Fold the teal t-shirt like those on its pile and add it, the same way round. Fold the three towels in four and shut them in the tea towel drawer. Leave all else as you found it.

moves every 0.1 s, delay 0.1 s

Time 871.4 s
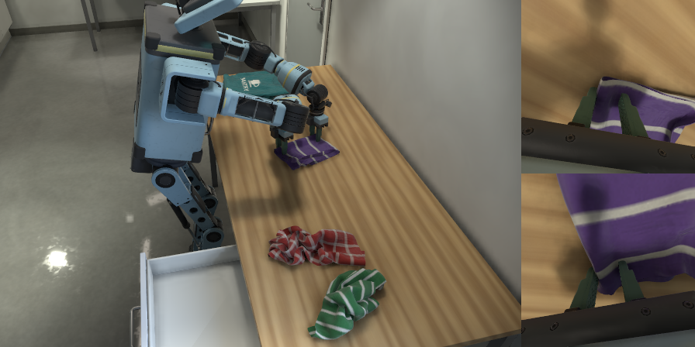C540 R526782619503600495553494415031e529696552 L563783643503600495553494415033e500701683

R503502496500500500490 L502503498
R502503496501500500491 L502503498500500500490
R503503496 L503503497500500500490
R502503496500500501494 L503503497500500500492
R503503495 L503502497
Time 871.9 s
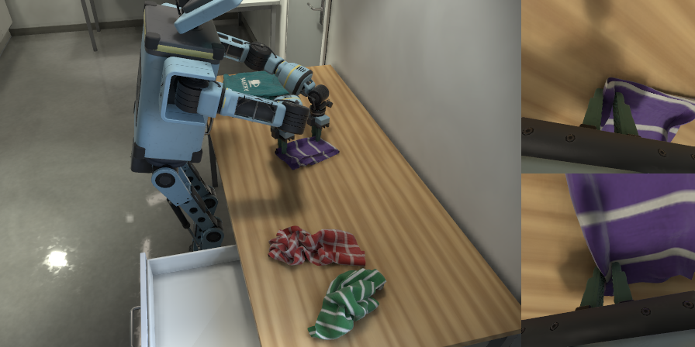C540 R526781618503600496553495416009e529695550 L564783641503600495553494416013e500701680

R503503495 L503503497501500500494
R503502494 L504502497501500500494
R503503494 L503502497500500500494
R502503496
hold
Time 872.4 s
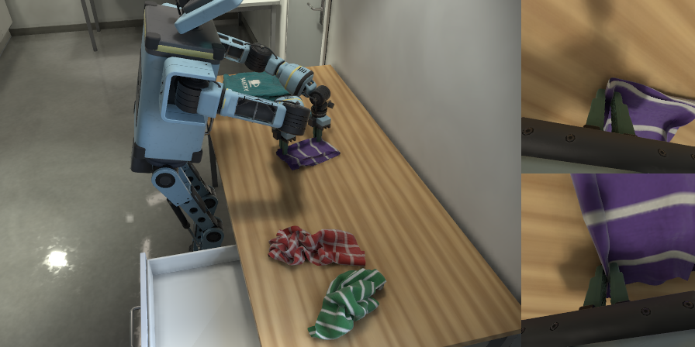C540 R528781616503600496553495416008e529695549 L565783640502600495553495416011e501701677

L501503500
hold
hold
R500502498500500500504 L501502500501500500510
R500501498500500500495 L501501500501500500495
R501501498500500500494 L501501500500500500492
